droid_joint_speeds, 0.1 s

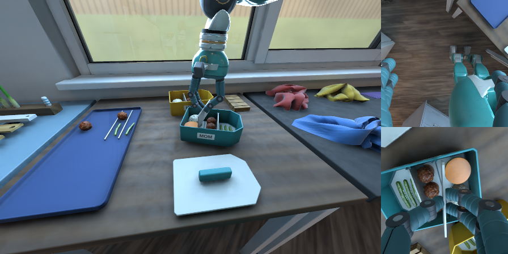R joints 58 87 -61 121 83 -72 27, 377 -336 94, 5 2 -100, 92 38 5, 0, tips 0 -8 145, 12 7 146, -12 7 146. L joints 126 88 -73 121 -50 104 -24, 298 239 424, 0 0 -100, 0 -100 0, 126, tips 0 75 145, 12 -74 147, -12 -74 147. Torso joints 476. Base. Head -46 36. Camera 169 -63 265, 57 -58 -58, -72 -70 0

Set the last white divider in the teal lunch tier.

[-0.04, 0.04, 0.01, -0.01, 0.03, 0.09, -0.60, 1.00, 0.000, 0.000, 0.000, 0.000, 0.000, 0.000, 0.000, 0.000, 0.000, 0.00, 0.00, 0.00, 0.00, 0.00, 0.00, 0.00, 0.00, 0.000, 0.000, 0.000, 0.000, 0.000, 0.000, 0.000, 0.000, 0.000, 0.000, 0.000, 0.000, 0.00, 0.00, 0.00]
